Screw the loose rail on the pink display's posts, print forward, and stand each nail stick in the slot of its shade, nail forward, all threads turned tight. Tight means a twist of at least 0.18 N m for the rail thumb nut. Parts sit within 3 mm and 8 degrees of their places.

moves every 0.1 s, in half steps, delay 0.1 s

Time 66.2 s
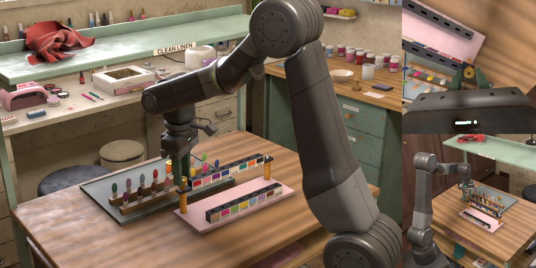C523 R485655531500600500459500409034e537548472

hold
hold
hold
R502500499500454500500
R502500499500408500500
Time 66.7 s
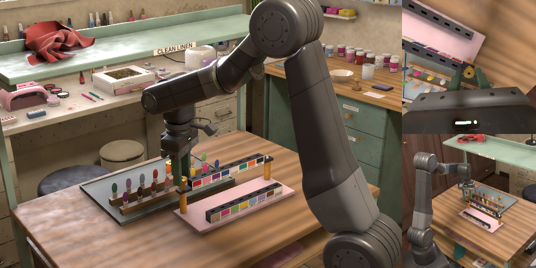C523 R485655531500600500463500407034e537548472

R502498499500392500500
R502498499500392500500
R502498499500392500500
R501498497500392500500
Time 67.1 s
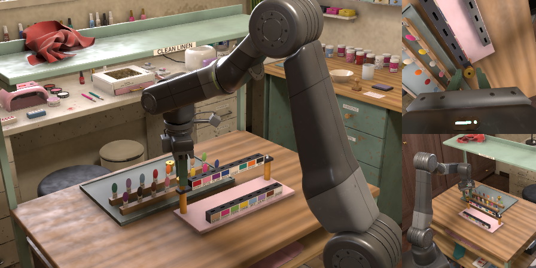C523 R485655531500600500532500405034e537548472

R501498497500392500500
R502498499500390500500
R502500499500390500500
R502500499500392500500
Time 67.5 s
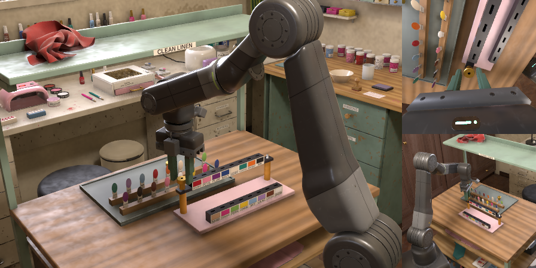C523 R485655531500600500591500459034e537548472

R502498499500392500500
R502498499500392500500
R502498499500392500500
R502498499500392500500
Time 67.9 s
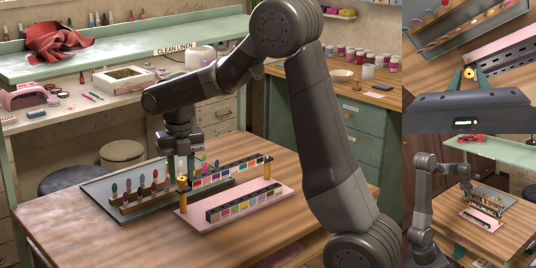C523 R485655531500600500592500539034e537548472

R502498499500390500500
R502500499500390500500
R502500499500392500500
R502498499500392500500
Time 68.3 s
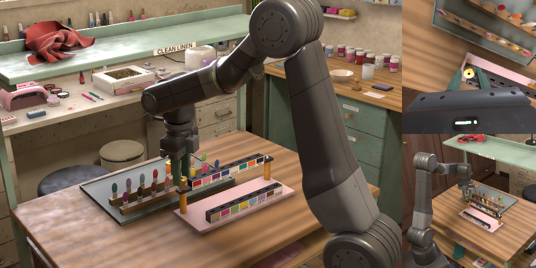C523 R485655531500600500534500594034e537548472

R501498497500392500500
R501498497500392500500
R504498499500390500500
R504498499500390500500
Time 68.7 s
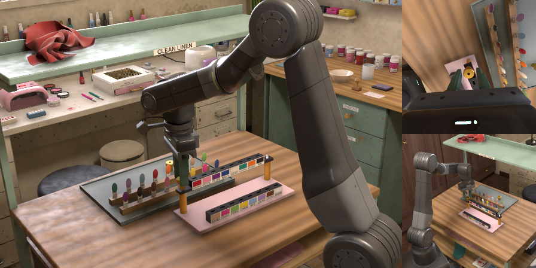C523 R484655531500600500446500584034e537548472

R502500499500392500500
R502500499500392500500
R502498499501392502500
R502498499501392502500
